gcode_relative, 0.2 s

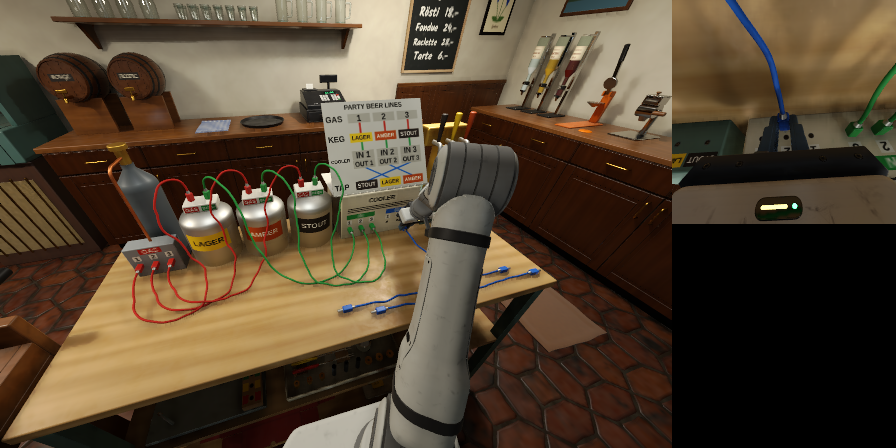R 634 -295 857, 49 1 -87, -3 100 -1, 15. Base. Camera 8 129 1396, 78 -20 -60, -24 -97 0

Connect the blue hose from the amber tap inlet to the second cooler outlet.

G91 G1 X1.2 Y0.2 Z0.1 A0.0 B0.0 C0.0 S0.0
